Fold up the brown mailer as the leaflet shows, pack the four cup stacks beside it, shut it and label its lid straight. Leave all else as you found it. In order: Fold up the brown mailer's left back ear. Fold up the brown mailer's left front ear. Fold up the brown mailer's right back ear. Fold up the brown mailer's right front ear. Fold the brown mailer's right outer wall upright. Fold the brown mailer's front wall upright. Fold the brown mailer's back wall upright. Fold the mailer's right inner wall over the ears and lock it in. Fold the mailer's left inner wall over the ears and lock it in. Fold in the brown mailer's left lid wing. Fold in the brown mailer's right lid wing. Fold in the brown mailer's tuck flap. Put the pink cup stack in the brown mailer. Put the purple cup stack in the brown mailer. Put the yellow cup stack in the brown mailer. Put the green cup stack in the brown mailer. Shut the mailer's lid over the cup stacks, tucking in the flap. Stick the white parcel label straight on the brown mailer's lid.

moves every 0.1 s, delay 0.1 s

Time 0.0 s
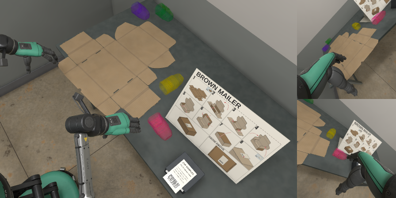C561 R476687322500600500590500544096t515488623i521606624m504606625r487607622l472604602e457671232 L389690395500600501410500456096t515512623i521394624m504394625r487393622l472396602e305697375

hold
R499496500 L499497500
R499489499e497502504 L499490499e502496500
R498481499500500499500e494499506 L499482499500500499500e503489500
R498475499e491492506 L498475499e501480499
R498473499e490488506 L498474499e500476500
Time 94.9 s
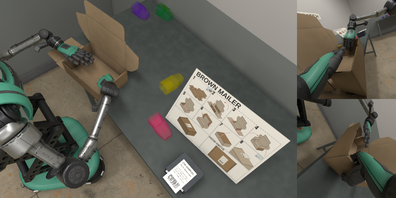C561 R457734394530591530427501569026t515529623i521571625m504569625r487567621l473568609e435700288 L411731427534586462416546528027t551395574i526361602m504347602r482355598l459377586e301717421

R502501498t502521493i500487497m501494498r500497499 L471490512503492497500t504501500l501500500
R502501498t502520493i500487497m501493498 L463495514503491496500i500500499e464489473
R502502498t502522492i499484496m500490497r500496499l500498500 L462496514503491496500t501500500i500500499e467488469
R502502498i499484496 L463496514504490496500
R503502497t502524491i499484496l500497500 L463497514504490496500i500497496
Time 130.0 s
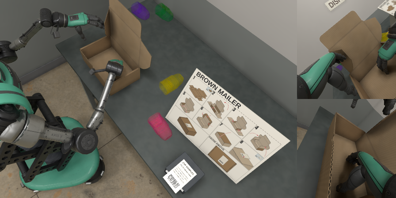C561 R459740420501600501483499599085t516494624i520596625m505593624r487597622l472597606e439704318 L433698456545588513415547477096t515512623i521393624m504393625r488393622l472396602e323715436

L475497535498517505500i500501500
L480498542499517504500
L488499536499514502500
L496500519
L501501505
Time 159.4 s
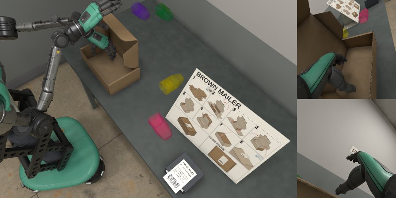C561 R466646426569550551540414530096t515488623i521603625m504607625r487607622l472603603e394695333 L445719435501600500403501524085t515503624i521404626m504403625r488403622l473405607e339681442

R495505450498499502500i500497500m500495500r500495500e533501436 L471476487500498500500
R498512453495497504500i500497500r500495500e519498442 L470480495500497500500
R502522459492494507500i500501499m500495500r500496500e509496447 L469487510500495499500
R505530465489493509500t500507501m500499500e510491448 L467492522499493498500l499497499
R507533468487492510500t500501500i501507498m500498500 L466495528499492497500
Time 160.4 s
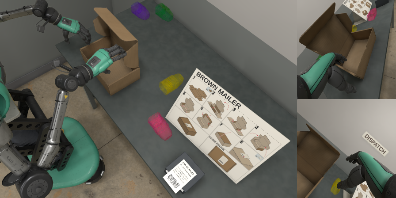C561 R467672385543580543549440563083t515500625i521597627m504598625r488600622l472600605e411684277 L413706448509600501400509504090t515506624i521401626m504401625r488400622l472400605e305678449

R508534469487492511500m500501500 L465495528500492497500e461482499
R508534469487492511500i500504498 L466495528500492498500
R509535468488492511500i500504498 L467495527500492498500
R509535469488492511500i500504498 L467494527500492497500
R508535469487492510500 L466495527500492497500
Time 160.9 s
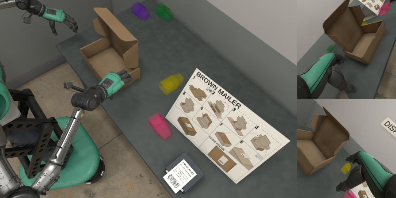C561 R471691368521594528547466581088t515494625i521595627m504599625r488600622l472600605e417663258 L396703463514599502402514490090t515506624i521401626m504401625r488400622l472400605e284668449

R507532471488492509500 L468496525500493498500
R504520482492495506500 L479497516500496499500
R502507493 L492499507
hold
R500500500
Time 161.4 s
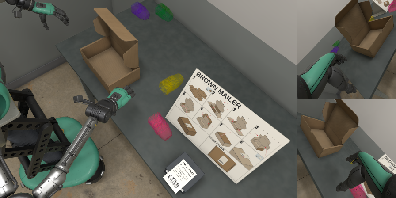C561 R473702358508598516542482589088t515494625i521595627m504599625r488600622l472600605e422650254 L385702471517598503403517482090t515506624i521401626m504401625r488400622l472400605e273661444

hold
hold
R499499500 L499499499
R498499499 L498498498
hold
R499499499
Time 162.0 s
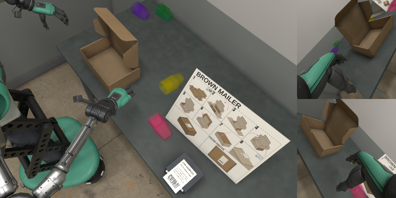C561 R472702358508598515542483589088t515494625i521595627m504599625r488600622l472600605e422650254 L385702471517599503403517482090t515506624i521401626m504401625r488400622l472400605e272661444

hold
hold
Le502506496
Le506519488
Le510529481
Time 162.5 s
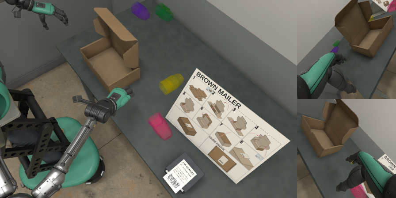C561 R472702358508598515542483589088t515494625i521595627m504599625r488600622l472600605e421650254 L385702471517599503403517482090t515506624i521401626m504401625r488400622l472400605e272662443

L500501499e514533477
L501500499e517533476
L501500499e520532476
Le522530476
Le525527476
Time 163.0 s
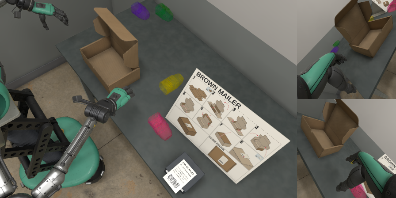C561 R472702358508598515542483589088t515494625i521595627m504599625r488600622l472600605e421650254 L385702471517599503403517482090t515506624i521401626m504401625r488400622l472400605e280678431

L501500499e527525476
R500500500 Le522518482
hold
hold
hold
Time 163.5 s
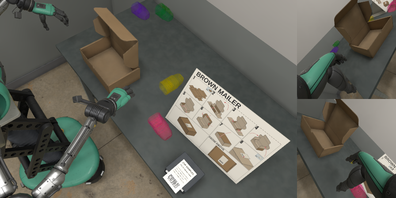C561 R472702358508598515542483589088t515494625i521595627m504599625r488600622l472600605e421650254 L385702471517599503403517481090t515506624i521401626m504401625r488400622l472400605e290689421

Re495510502
Re487525505
Re482536510
R500500500500500501500e480539514
Re480539517
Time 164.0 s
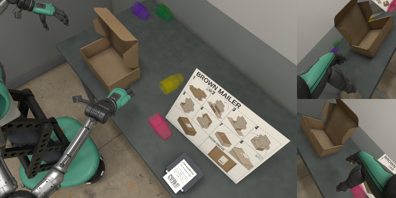C561 R472702358508598515542482589088t515494625i521595627m504599625r488600622l472600605e417659256 L385702471517599504403517481090t515506624i521401626m504401625r488400622l472400605e290688422

R499500501e479537520
Re479536523
Re480534527 L500499500
Re480532530
Re481529532
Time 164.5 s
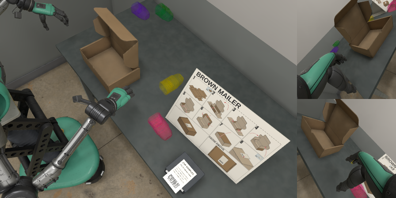C561 R472702358508598516542483589088t515494625i521595627m504599625r488600622l472600605e406678267 L385702471517599504403517481090t515506624i521401626m504401625r488400622l472400605e290688422

Re483524531
R499500501
hold
R500500500e500502502
hold
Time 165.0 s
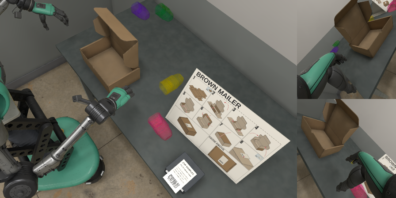C561 R472702358508599515542483589088t515494625i521595627m504599625r488600622l472600605e400688278 L385702471517599504403517481090t515506624i521401626m504401625r488400622l472400605e290688422

hold
R517504495502506499500i500505498m500501500
R534510489503512497500t500502500i500507498m500499500
R542514487504515497500t500507501i500504499
R542513487504515497500t500499500i501503499m500501500
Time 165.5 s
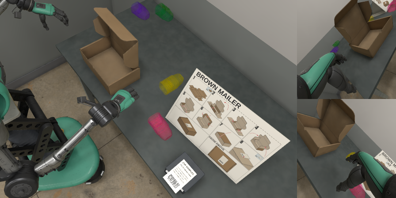C561 R479704356511598517549480585088t515495625i520596627m504599625r488600622l472600605e400689280 L385702471517599504403517481090t515506624i521401626m504401625r488400622l472400605e290689422

R542513487504515497500m500501500
R542513487503515496500
R541513488503515496500i500501499
R541512488504515496500i500501499
R542513487504515496500i500501499
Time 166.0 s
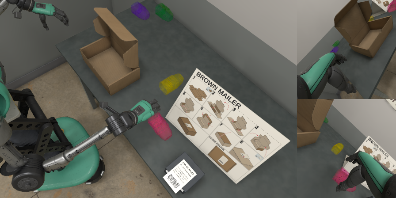C561 R501710349521596519568472568088t515494625i521595627m504599625r488600622l472600605e403691287 L385702471517599504403517481090t515506624i521401626m504401625r488400622l472400605e290689422

R539512488503514497500i500506498
R525508493502509498500i500501499
hold
R501500499500501499500i500507498
Ri500509497
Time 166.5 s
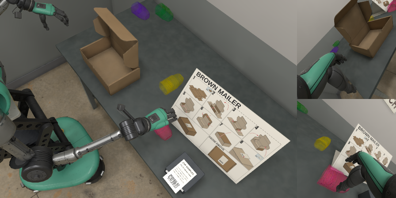C561 R517715345528594520578466552086t515494625i521591628m504599625r488600622l472600605e408692293 L385702471517599504403517481090t515506624i521401626m504401625r488400622l472400605e290689422

hold
hold
Ri500501499
R501499500i500501499
Re500501504
Ri501507498
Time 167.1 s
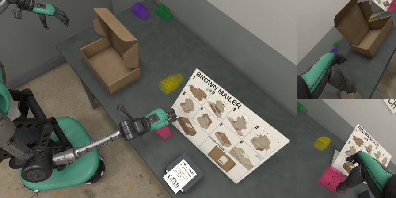C561 R517715345528594519578466552087t515494625i520593628m504599625r488600622l472600605e407692293 L385702471517599504403517481090t515506624i521401626m504401625r488400622l472400605e290689422

hold
hold
R502518498t500503501i500508498m500499500
R504534497t500500499m500501500
R503537497499500500500t500501500i500507498m501500500
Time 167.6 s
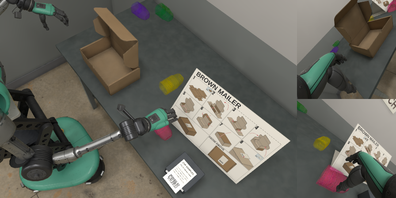C561 R517717344528594519578466552089t515494625i521596627m504599625r488600622l472600605e407692294 L385702471517599504403517481090t515506624i521401626m504401625r488400622l472400605e290689422

R501528499t500504501i500501500m500498500r500497500l500497501
R499523500t500502500i500498500m500495500r500495500l500496502
R499519500t500508500i500492500m500490500r500490500l500492503
R500512500t500507499i500490499m500488500r500488500l500494502
Rt499508499i500491499m500489500r500490500l500496501
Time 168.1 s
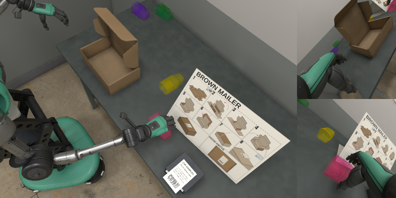C561 R518732344528594519578466553082t516499625i521598626m504595625r488595622l473594607e407693294 L385702471517599504403517481090t515506624i521401626m504401625r488400622l472400605e290689422

R500500500t499508499i500490499m500495500r500495500l500495501
Rt500498500i500495500m500501500r500498500
Rt500501500i500499500m500499500r500497500l500495501
Rt501507501i500499501m500497500l500497500
Rt501513500i500497500
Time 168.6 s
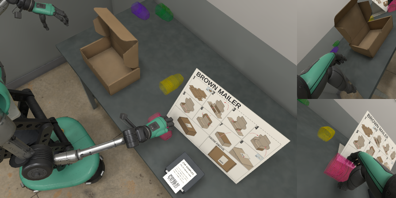C561 R518734344528594519578466553070t515502624i521587625m504588625r488585622l473586609e407693295 L385702471517599504403517481090t515506624i521401626m504401625r488400622l472400605e290689422

Rt501513500i500495500m500497499
Rt500511500i500494500m500496499
Rt500511499i500493500m500494499r500498500l500499500
Rt500511500
R500499500m500495500
R500494500
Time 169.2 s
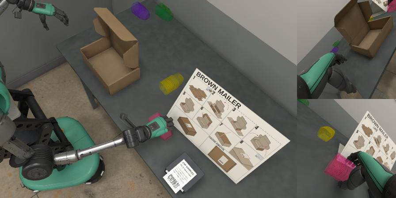C561 R518734344528594519578466552067t516505624i521587625m504586625r488582622l473583609e407693295 L385702471517599504403517481090t515506624i521401626m504401625r488400622l472400605e290689422

R500486500
R500472500
R500460500
R497455501
R493458503
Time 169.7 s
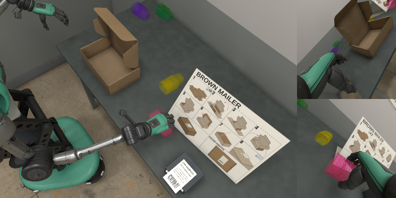C561 R518723344528594519578466552067t516505625i521586625m504586625r488582622l473583609e407692294 L385702471517599504403517481090t515506624i521401626m504401625r488400622l472400605e290689422

R484467507500499500500e493502501
R474475511
R463486517
R455492521
R450496522t499513500e465504497
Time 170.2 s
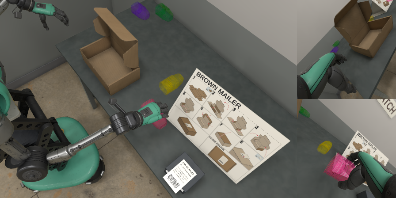C561 R507707348529594519578466553066t516505625i521586625m504586625r488582622l473583609e401694294 L385702471517599504403517481090t515506624i521401626m504401625r488400622l472400605e290688422

R449498522500499500500e467500489
R450499524e473497484
R452499526e478495485
R456498530e484496491
R460498535500499501500e492498497
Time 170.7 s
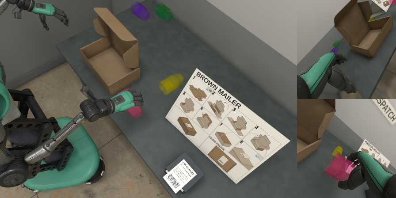C561 R481706361529594519577466553066t515505625i521586625m504586625r488582622l473583609e385694289 L385702471517599504403517481090t515506624i521401626m504401625r488400622l472400605e290689422

R465499540500498501500e496503507
R469499543e503505513
R473498548e512507518
R477498551500499500500e524506519
R479498552e527505524
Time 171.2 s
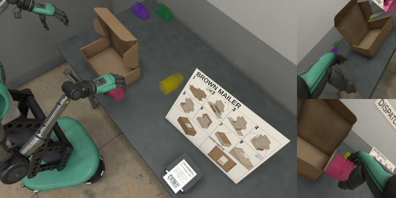C561 R463706382528594519577466554066t515505625i521586625m504586625r488582622l473583609e385695293 L385702471517599504403517481090t515506624i521401626m504401625r488400622l472400605e290688422

R480498553e529504528
R480498554501499500500e533501531
R481498550e534499530
R488498531e522498519
hold
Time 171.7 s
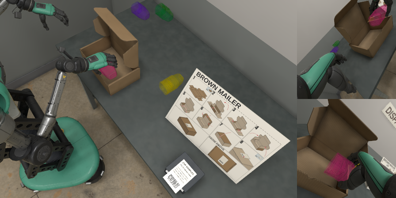C561 R453705410528594520576465555066t515505625i521586625m504586625r488582622l473583609e401696308 L385702471517599504403517481090t515506624i521401626m504401625r488400622l472400605e290688422

R500499500500499501500
hold
hold
R512509508
R524518517t501512500
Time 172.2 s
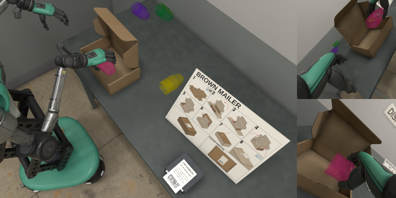C561 R452705412527594520576466556066t515505625i521586625m504586625r488582622l473583609e403696310 L385702471517599504403517481090t515506624i521401626m504401625r488400622l472400605e290688422

R530522522e517495516
R530522522e525492513
R525524517e521493510
R518526512e510496508
R510528508
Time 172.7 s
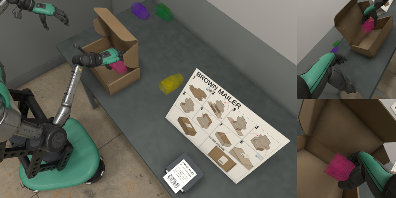C561 R466716422527594520576466556066t516505625i521586625m504586625r488582622l473583609e412693317 L385702471517599504403517481090t515506624i521401626m504401625r488400622l472400605e290688422

R505529504
R502528502
R501524501e503500499
R501518500e507498497
R501513499t500509500i500496500m500497500e507498497
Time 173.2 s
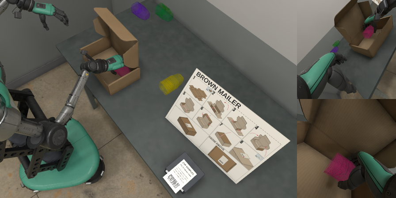C561 R469730424527594520576466556066t516505625i521586625m504586625r488582622l473583609e412693319 L385702471517599504403517481090t515506624i521401626m504401625r488400622l472400605e290688422

R500506500t500503500i500499500m500499500
Rt500499500i500501500m500501500r500501500l500501500
Rt500499500i500501500m500501500r500502500l500502500
Rt500498500i500502500m500502500r500503500l500503500
Rt500498500i500502500m500502500r500503500l500503500
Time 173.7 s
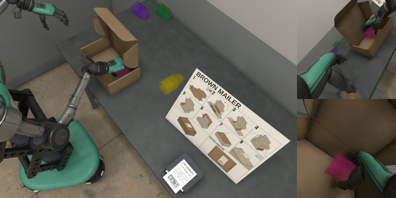C561 R469733424527594520576466556069t515503624i521588625m504588625r488583622l473584609e414693319 L385702471517599504403517481090t515506624i521401626m504401625r488400622l472400605e290689422

Rt500496500i500503500m500503500r500503500l500503500
Rt500498500
Rt500499500i500503500m500503500r500505500
Rt500501500r500507500l501504499
Ri500501500
Rl500504499
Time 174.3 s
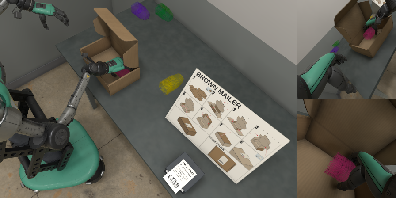C561 R469734424527594520576466556077t515500624i521592625m504592625r488590622l473589609e414693319 L385702471517599504403517481090t515506624i521401626m504401625r488400622l472400605e290689422

Rl499503499
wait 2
R500496500
R500491499
R500479499
R499468499
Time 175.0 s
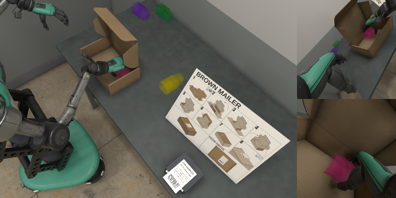C561 R469732424527594520576466556076t515501624i521593625m504592625r487593622l472594607e414693318 L385702471517599504403517481090t515506624i521401626m504401625r488400622l472400605e290689422

R498462499
R496463498
R488467491e504499491
R478471483
R469477474500499500500
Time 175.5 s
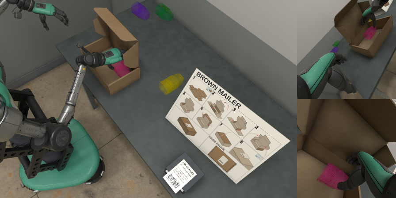C561 R466714423527594520576466555076t515501624i521593625m504592625r487593622l472594607e416692317 L385702471517599504403517481090t515506624i521401626m504401625r488400622l472400605e290689422

R466481468
R478486461499496501500
R494491456497492502500
R510496450496489503500e518477442
R520498447496487504500
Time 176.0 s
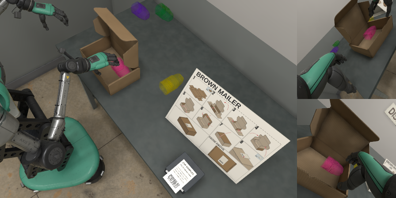C561 R454705405526594521573467561076t515501624i521593625m504592625r488593622l472594607e414691298 L385702471517599503403517481090t515506624i521401626m504401625r488400622l472400605e290689422

R524497446496486504500
R524497446496485503500
R524496447496485503500
R523496448496486504500
R520496454497489503500
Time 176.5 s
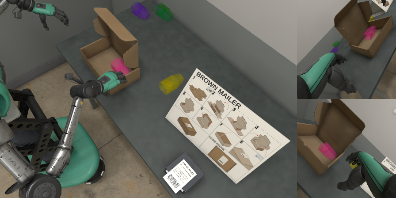C561 R465704377515597519556476579076t515501624i521593625m504592625r488593622l472594607e425666266 L385702471517599504403517481090t515506624i521401626m504401625r488400622l472400605e290688422

R517497463497491503500e507440478
R514498469497491503500e494473486
R510498479498494502500e490494491
R505498490e494499495
hold
